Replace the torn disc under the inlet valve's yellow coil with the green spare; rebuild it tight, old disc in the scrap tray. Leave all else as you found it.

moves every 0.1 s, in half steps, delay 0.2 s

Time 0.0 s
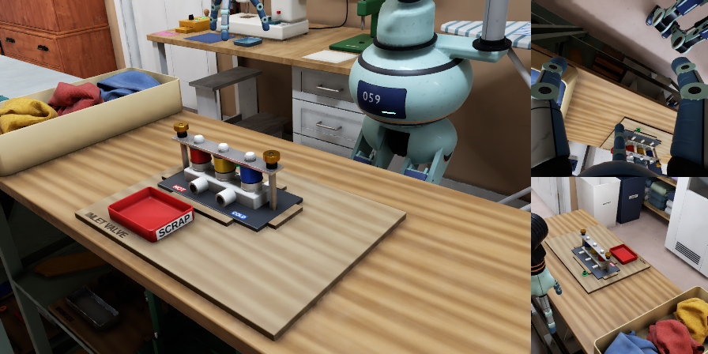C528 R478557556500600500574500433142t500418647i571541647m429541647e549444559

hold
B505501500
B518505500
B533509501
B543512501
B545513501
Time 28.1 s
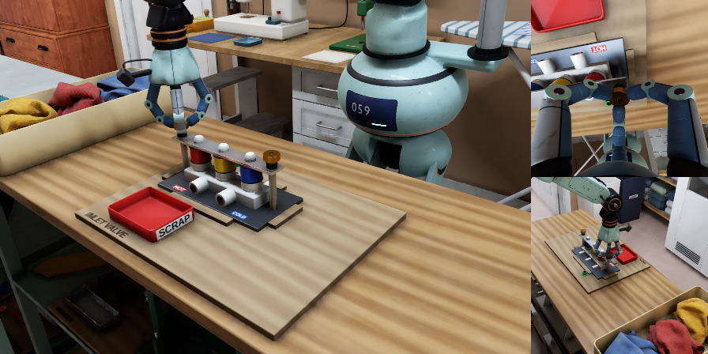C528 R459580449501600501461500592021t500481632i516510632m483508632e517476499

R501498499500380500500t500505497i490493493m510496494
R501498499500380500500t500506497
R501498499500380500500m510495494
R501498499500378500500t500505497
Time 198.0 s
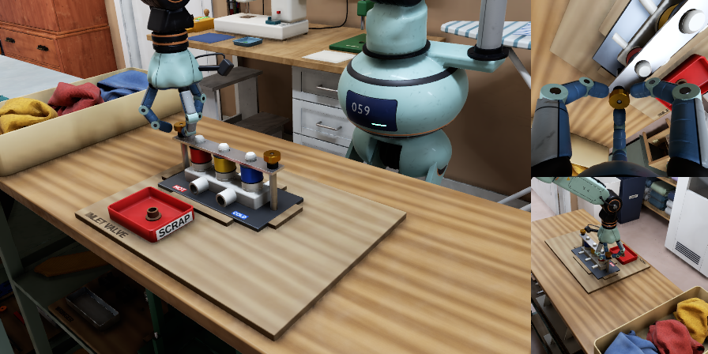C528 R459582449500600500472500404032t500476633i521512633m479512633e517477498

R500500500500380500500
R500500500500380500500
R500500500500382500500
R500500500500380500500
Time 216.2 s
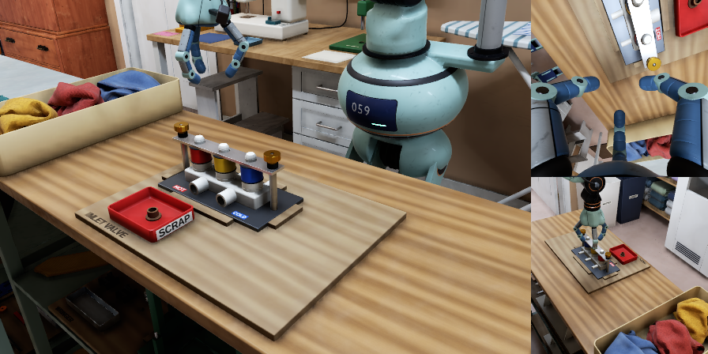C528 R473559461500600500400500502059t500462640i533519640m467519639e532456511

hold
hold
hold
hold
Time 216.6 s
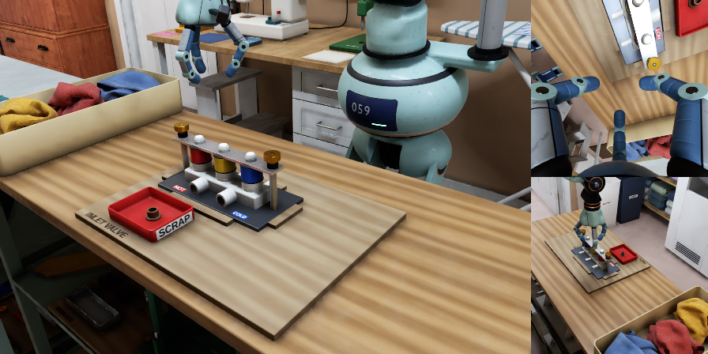C528 R473559461500600500400500502059t500462640i533519640m467519639e532456511

hold
hold
hold
hold
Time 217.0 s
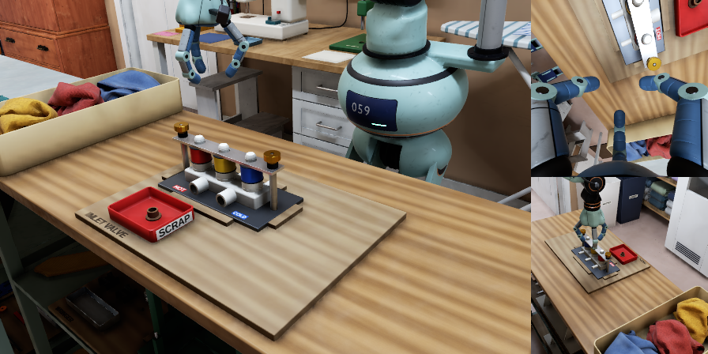C528 R473559461500600500400500502059t500462640i533519640m467519639e532456511

done
